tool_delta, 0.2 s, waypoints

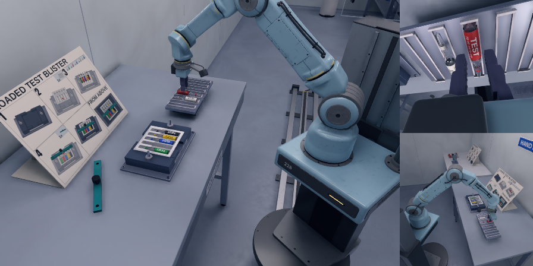R -66 590 1070, -1 100 0, 29 0 96, 23. Base. Camera 680, 0 61 79, 100 0 0

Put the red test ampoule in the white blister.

R500500507500499500500
